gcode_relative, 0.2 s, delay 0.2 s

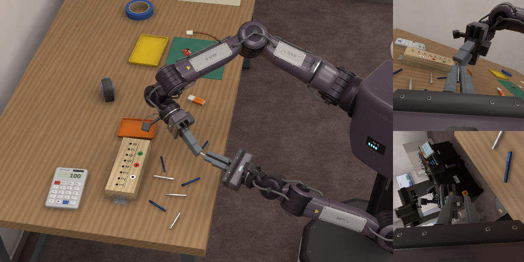R 504 -414 129, 12 89 -44, -23 -41 -88, 21. L 494 -374 124, 23 -97 4, -92 -21 33, 6. Camera 1393 455 1511, -49 -48 -72, -69 72 -1

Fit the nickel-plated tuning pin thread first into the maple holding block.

T1 G91 G1 X0.2 Y0.4 Z-0.6 A0.0 B0.0 C0.0 S0.0
T2 G91 G1 X0.0 Y0.0 Z0.0 A0.0 B0.0 C0.0 S0.0
